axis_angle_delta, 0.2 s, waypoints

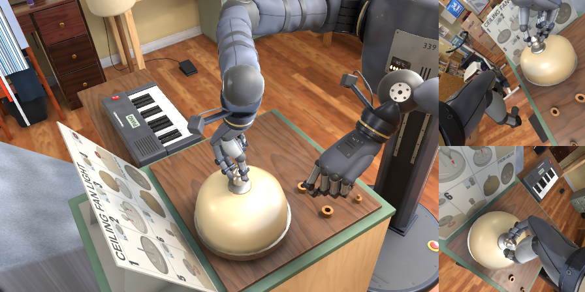R 616 -135 177, 5 40 -91, -12 -91 -40, 24, tips 15 26 124, 24 64 125, 6 65 125, -10 43 56, -22 42 51. L 540 41 185, 0 0 -100, -94 34 0, 32, tips 16 -14 108, 16 -79 109, 6 -44 74, -10 -40 66, -21 -39 60. Camera 1018 266 778, -49 -55 -67, -68 73 -9

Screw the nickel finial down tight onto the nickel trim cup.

right position: 0.1 -0.1 0.0; rotation: 0.01 0.02 1.00 24.5; gripper: 2.9; thumb: 0.0 -0.3 0.0; index: 0.0 0.3 0.0; middle: 0.0 0.2 0.0; ring: 0.0 0.0 0.0; little: 0.0 0.0 0.0
left position: 0.0 -0.1 0.0; gripper: 3.2; thumb: 0.0 0.0 0.0; index: 0.0 0.0 0.0; middle: 0.0 0.0 0.0; ring: 0.0 0.0 0.0; little: 0.1 0.0 -0.1
